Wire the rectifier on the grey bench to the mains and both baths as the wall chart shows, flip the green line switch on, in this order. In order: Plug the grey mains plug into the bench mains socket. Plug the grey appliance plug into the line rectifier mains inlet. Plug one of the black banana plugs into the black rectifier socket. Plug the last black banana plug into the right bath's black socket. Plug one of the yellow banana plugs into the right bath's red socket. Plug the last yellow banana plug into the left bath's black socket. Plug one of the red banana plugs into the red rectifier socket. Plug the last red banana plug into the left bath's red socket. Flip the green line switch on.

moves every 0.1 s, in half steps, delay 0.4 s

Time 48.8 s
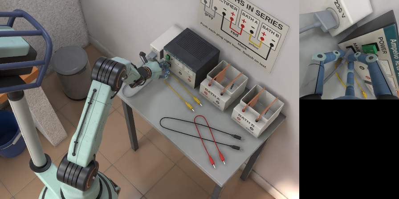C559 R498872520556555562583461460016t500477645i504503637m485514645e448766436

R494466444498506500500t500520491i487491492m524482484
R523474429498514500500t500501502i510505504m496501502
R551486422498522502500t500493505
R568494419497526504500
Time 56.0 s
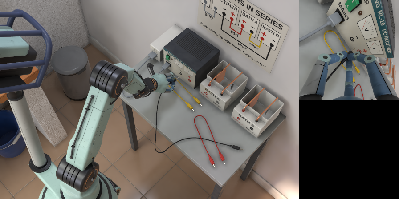C559 R506868497558561554581461457005t500486645i504502641m488507645e451755423

R500500500t500503498i503502501m501495498
hold
R502500502500498502500m502495498
R505496507497496504500t500503499
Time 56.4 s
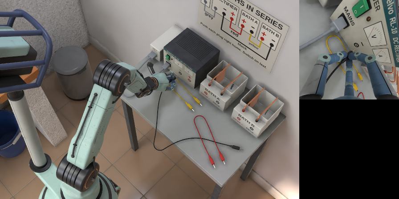C559 R506872501556561556582461459007t500486646i506504642m488508645e452759427

R508494510495492505500
R508494510493492507500
R508496510495494505500
R507500507497496504500
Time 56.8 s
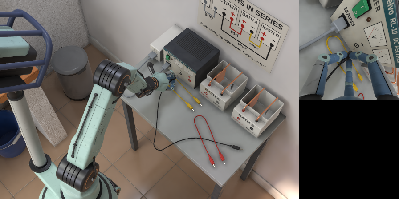C559 R506872501555562556583462460010t500486645i508505643m486507645e453759427

R508504503
R508506501
R506506501
R504504503
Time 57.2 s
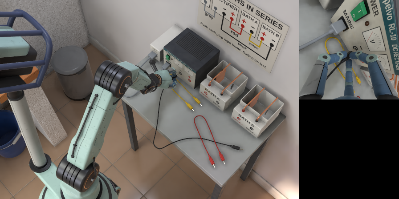C559 R508871503550566556586464465010t500486646i508505643m486507645e453758426

R504502503
hold
R504500503
hold
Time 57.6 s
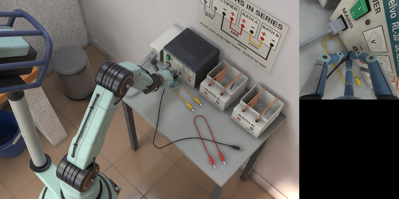C559 R509872504550566556587464466010t500486646i508505643m486507645e455759426

R502500502
hold
hold
R505498505t500505498i499499500m505495497
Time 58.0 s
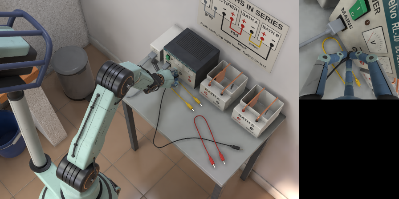C559 R510872504550566556587464466010t500486646i508505643m486507645e455760426

R510498510t500508496i495497497m510493494
R514498513t500509496i493496497m511493494
R514500513
R512500512t500509496i496497498m511491494
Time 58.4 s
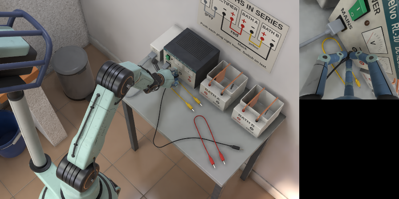C559 R510872505550566556587464466010t500486646i508505643m486507645e455760426

R512500512m510490494
R508500510t500511494i496497497m513488492
R505500507t500514493i494496495m515487490
Rt500516491i492495493m518486487
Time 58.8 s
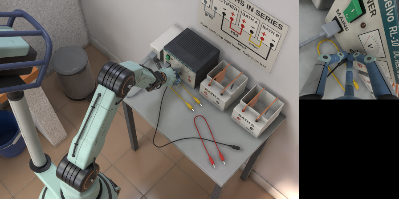C559 R512872507549566556587464466004t500487645i502502640m488508645e456761427

R503502505t500518489i490494492m520484485
R500502500t500520488i489494491m522483482
R495502495
R493502493i490494492m522482482
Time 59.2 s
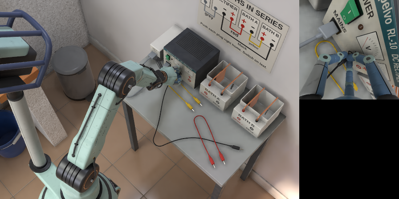C559 R513871508550566556587464466002t500487645i501500639m489508644e456762427

R493500495t500517490i493495494m519482485
Rt500519488i490493492m521480482
hold
R496500497i491493493
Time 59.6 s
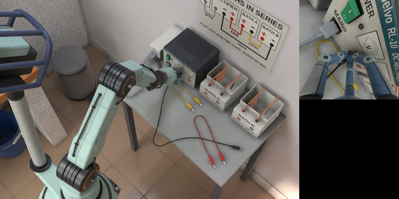C559 R513872507550566556587464466001t500488645i500501638m490509644e456761427

hold
Rt500515492i493495495m516484488
R496500497t500505497i498498498m506494496
Rt500499500i501501500m499500500
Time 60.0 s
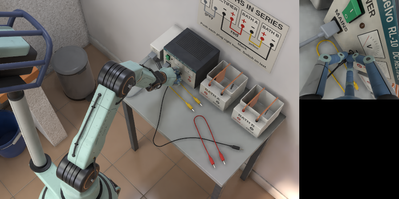C559 R512872507550566556587464466001t500488645i499501638m490509644e456761427

Rt500498500i502501500m498501500
hold
hold
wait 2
R498500498
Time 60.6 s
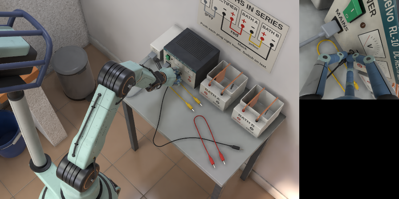C559 R512872507550566556587464466004t500486645i500501638m488510645e456761427

R493502493505504495500m500499499
R486506485508508491500
R481508482510508490500
R481506482510508490500
R490504490505504493500t500500499
Rt500499500i504502502m501499501
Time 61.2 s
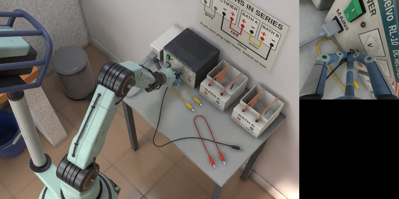C559 R511872506551565557586463464006t500485645i501502639m487510645e455761427

R500500500t500498501i509505505m499499502
Rt500501502i510505507m499498502
Rt500499501i509505505
Rt500504498i498498500m505496497
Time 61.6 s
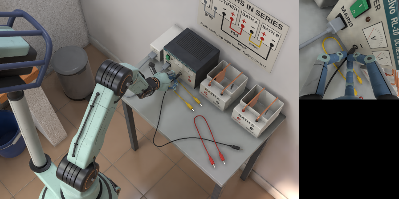C559 R508873503558558558581460458006t500486645i502502639m487510644e454762429

Rt500501500i501500501m502499500
Rt500507498i493496497m508495496
Rt500513494i486492491m515491491
Rt500518489i478488484m522487484
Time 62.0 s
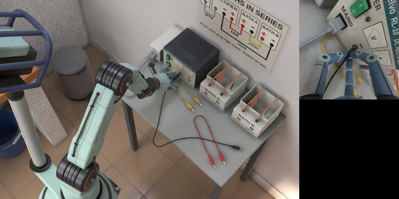C559 R508873503558557558581460458013t500485646i511507645m486508646e454762429

Ri483490487m519487486
Rt500515491m521487484
Rt500512494i488492492m518489488
Rt500506497i495496497m511493493
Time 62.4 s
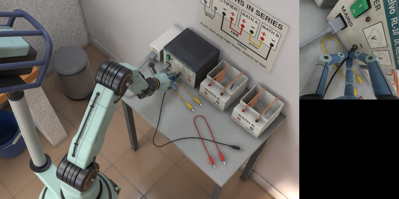C559 R508873503558557558581460458002t500490645i506503642m492506644e454762429

Rt500498503i505502505m495502502
Rt500499503i504502505
Ri503501504m496502502
Rt500499501i499499502
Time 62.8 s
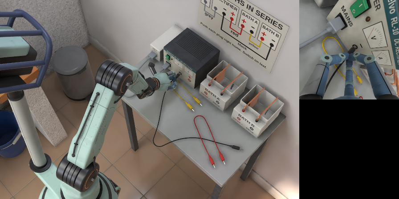C559 R508873502558557558581460458000t500492643i503503641m492505644e454762429

R502502500i497498501
R505502505t500504498i495497497m505497498
R511502508t500507497i495496495m507496496
R516502513i495497496
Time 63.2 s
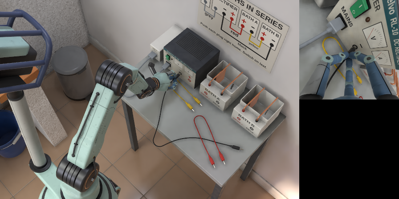C559 R508873503558557558581460458005t500491646i507505646m488507646e454761429

R521502520m505496497
R524502523m506496497
R526504523
R524506523
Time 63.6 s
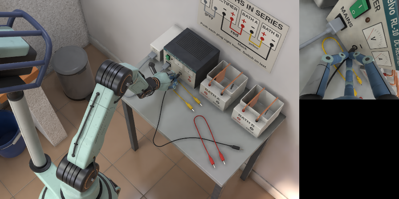C559 R509873503558558558581460458003t500490646i505503646m489507646e454762429

R516508515t500510496i496497498m511495496
R501508496t500510495i495496497m510492495
R492508488t500511495i494496497m510490495
R490506488t500512494i491495494m510489494
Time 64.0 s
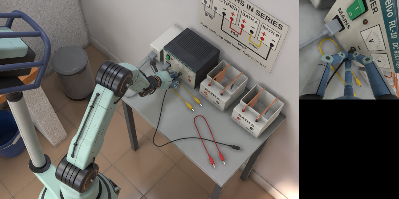C559 R510872505558558557581460458005t500488647i503502644m485507646e455763429

R490506488t500513494i489494493m510487493
R492506488i488493492m511486492
Rt500514493i488492492m512484491
Rt500515492i487492491m512483490
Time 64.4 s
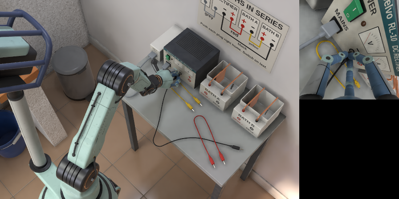C559 R511872506558557558581460458005t500489647i504503645m488509647e455763430

Ri486492490m513482489
Rt501516491i485492489m514481488
R492506488t501517490m515481487
Rt501518490i484491488m515480486
R499506496t501519489i483491487m516479485
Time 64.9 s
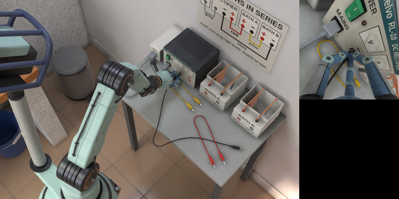C559 R511872505559556558581459458003t500489648i503502644m489509647e455763430

R509506506t501520488i482490486m517478484
R514506511t501520488m518477483
R518508515t501522487m520478482
Rt501523486i483492487m521478481
R512510510i483490486m527486481
R502510500t500524485m528485481
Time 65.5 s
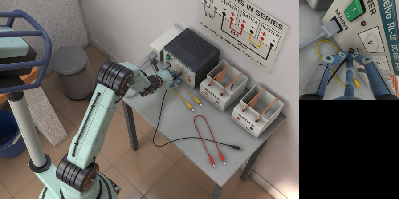C559 R511872506558557558581460458002t500489648i501501643m488508647e455763430

R492510490t500525485i482489485m528484480
R490510488t500525484i480488483m528482479
R490510488t500525483i478487480m528481477
R492508488t500526483i477486478m529480476
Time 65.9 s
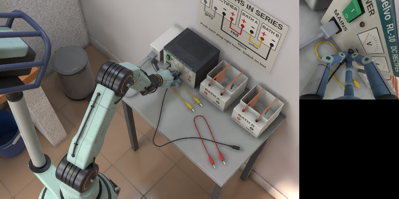C559 R512871506558557558581460458001t500489648i500500642m487508646e455763430

Ri476485477
Rt500527482i476485476m530478474
Rt500528481i475485475m530478473
Ri478486478m526478475
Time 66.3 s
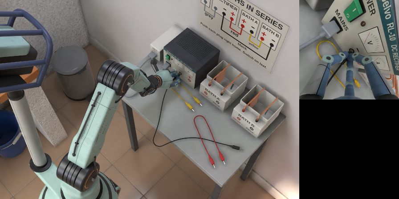C559 R511872506559556558581459457002t500490647i501502643m488509647e455763430

Ri480486480m526478476
R504506501t500516489i489491488m517482484
R507502507500500500500t500498497i508502500m499491496
Rt500486501i522510506m485498502
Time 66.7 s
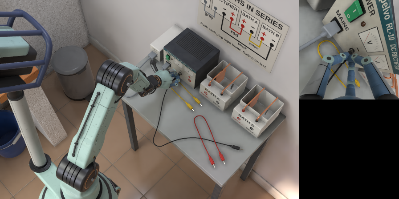C559 R510871505559556558581460458000t500493645i497501641m495512644e454762429

R502504500t500486501i524511507m483500503
R496506491t500490502
R488512486m487500504
R488514486i503502501
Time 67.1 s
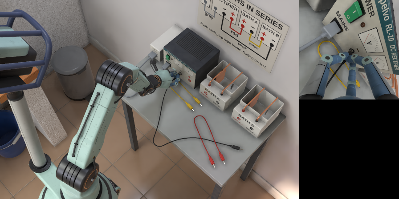C559 R510871506559556558581460458002t500489645i497500638m497513643e454762429

R488514486498500502500m498499501
R494508491
hold
hold
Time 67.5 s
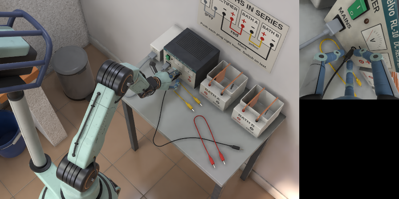C559 R509873504559556558581460458029t500477647i519511646m481512647e454763430

R500498500t500501500m502499499
Rt500505498i494497498m507496497
R500496502t500505500i496498500m505497500
Rt500505500
Rt500503501i498499501m502499501
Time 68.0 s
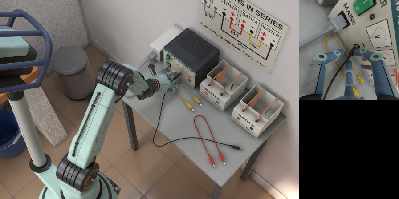C559 R508875502558557558581460458030t500477647i520511646m480511647e454763430

R500500500t500504500i497498500m504498500
Ri496498500
Rt500503498i496498498m504498498
Rt500509496i489494494m511494494
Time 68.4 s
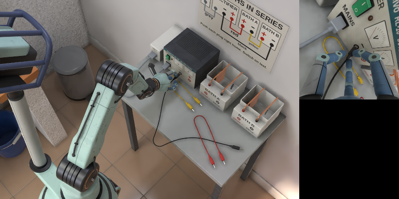C559 R508874503558557558581460458020t500483646i516509646m485509647e454762429

Rt500501500i498499499m503498499
Rt500506498i492495497m509495496
Rt500513493i484491490m516490489
Rt500517490i479488486m521487485
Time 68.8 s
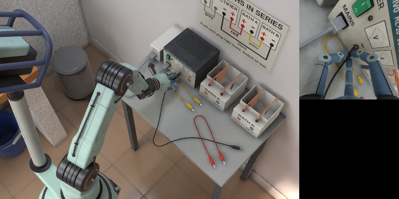C559 R508874503558557558581460458011t500487645i512507646m489506646e454762429

Rt500517490
Rt500515492
Rt500515492
Rt500513493i485491489
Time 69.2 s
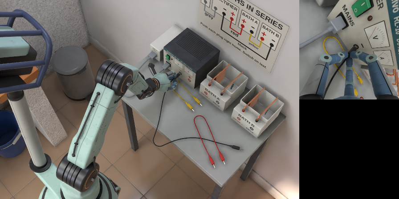C559 R508873503558557558581460458003t500489645i508505644m494506644e454762429

Ri484491489m520487485
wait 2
Rt500511494i487492491m518488487
R500504498500500498500t500502498i496497497m508494494
R500506498508500491500t500492502i507504503m495501500
R498508498515500484500t500489503i511506504m491504502
R497510495520500481500t500489503m489504502
R496508497522500480500t500492502m491503502
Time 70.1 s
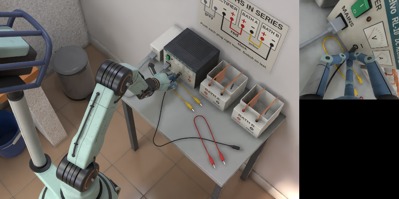C559 R508873503558557558581460458000t500493644i505503643m493506645e454762429

R496506497520500479500t500498501m497501501
R496506497520500477500t500501499
R498506498522500478500t500502499m501500500
R498506498520500479500
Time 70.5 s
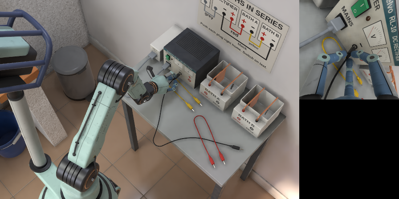C559 R508874502563545562577456454017t500483646i514508646m486509646e455766432

R498504498513500486500
hold
Rm501500500
Rt500504500i496498500m505497500
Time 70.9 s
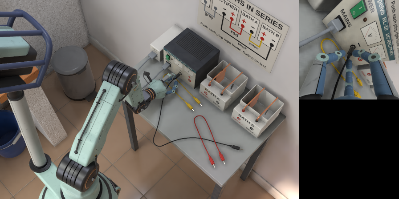C559 R507874502569525568570452447022t500481646i516509647m483510647e457776439

hold
Rt500501500i499499499m502499499
Rt500504498i494496497m506496497
Rt500504500i496498500m504498500
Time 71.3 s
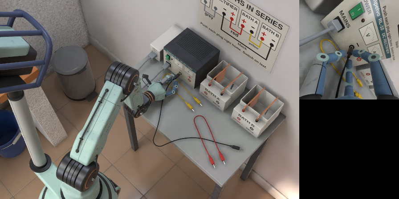C559 R507875501570517569567451444022t500481646i516509647m483510647e458780441

Ri498499501
Rt500502501i499500501
Rt500502499i496498498m504497498
Rt500507496i490494494m511494493
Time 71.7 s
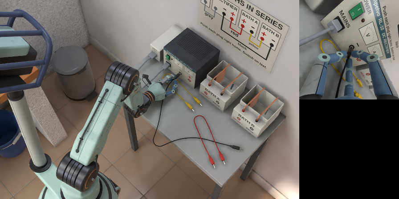C559 R507875501570517569567451444013t500485646i512507646m488507646e458780441

Rt500506497i492495496m508495495
Rt500507497i491495496m509495495
Rt500508496i490494494m511494493
Rt500509496i489493493m512493493
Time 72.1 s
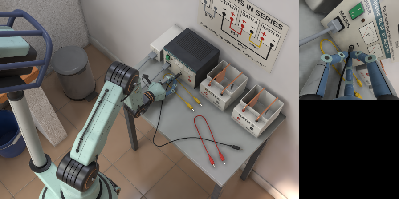C559 R507875501570517569567451444005t500489646i509505646m491505646e458780441

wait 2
R502498500t500514493i483490489m518490488
R504496501t500516491i481489486m521488485
R508496503i480488486
R511498508t500518489i478487483m523486482
R514500513t500520487i476485480m526485479
R516500515t500522485i473484477m528484476
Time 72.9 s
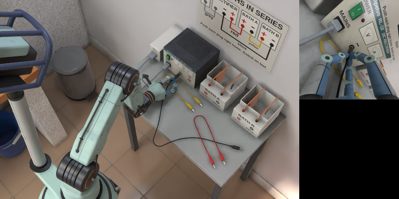C559 R507875501570517569567451444002t500490646i507504645m492504646e458780441

R516500515
R516500515
R517500517t500522486
R517500517
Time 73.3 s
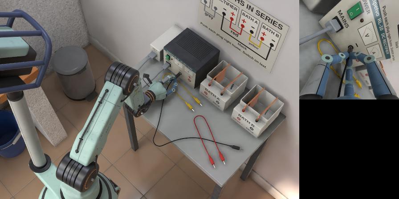C559 R508874502570517569567451444001t500491645i506504645m493504645e459780440

hold
hold
R512500510
R507500505
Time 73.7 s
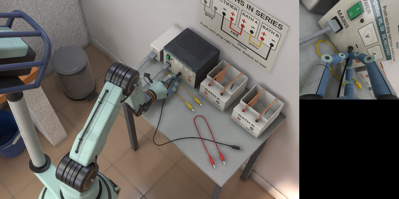C559 R509874503570517569567451444001t500491645i506504644m493504645e459780440

R504500503
R502500500
hold
hold
Rt500520488i476486481m525485480
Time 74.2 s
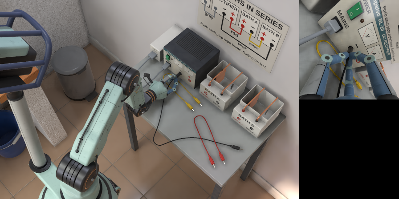C559 R509874503570517569567451444001t500491645i506504645m493504645e459780440

R502500500t500509494i488493491m513493490
Rt500496500i504502500m497502499
Rt500491501i510505502m491505501
Rt500491502i511506502m491506502
hold
Rt500498501i503502501m497502501
hold
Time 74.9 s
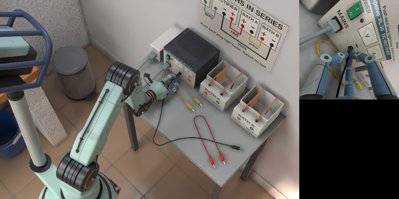C559 R509874503570517569567451444005t500488645i508505644m491505645e459780440

hold
R498500500
R493498495t500499500m499500500
R488496488
R484484477500502500500t500498500i502501500m498501500
R482464464
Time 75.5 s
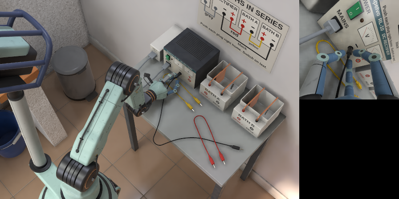C559 R509874503570517569567451444023t500481647i517510647m484510647e459780440

R495458448497508504500
R519464428495518507500
R543478420492526509500
R558488419490530510500
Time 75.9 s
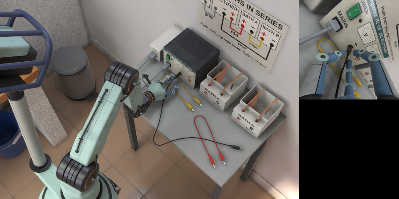C559 R507873500571517569567451444024t500480647i517510647m483510647e458778440

R563496424492532513500
R562498426491534515500
R562498428491534515500
R560498430493534515500
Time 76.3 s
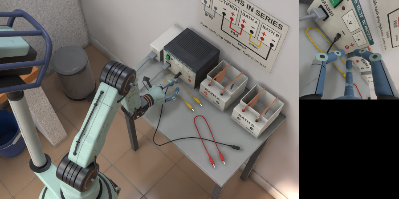C559 R510865485577523560562452438027t500479647i519511647m481511647e457767432

R559498432495534515500
R557500433495534517500
R557498435495534517500
R557498433495534515500
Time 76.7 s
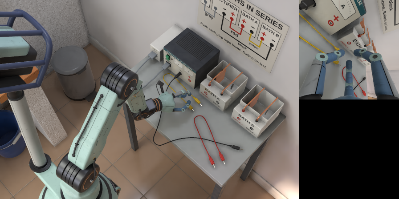C559 R524865468586534539551454428027t500479647i519511647m481511647e459761425

R557498433497534516500
R559498434499534516500
R562498430501532516500
R564500426501532516500
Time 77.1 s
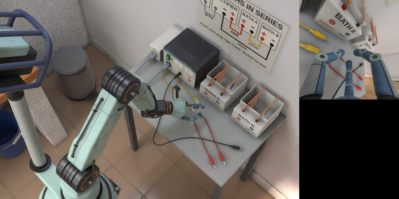C559 R536865453587546516538456418027t500479647i519511647m481511647e461757418

R567504425501532516500
R566512429501530514500
R556522441502524511500
R542530459502518509500
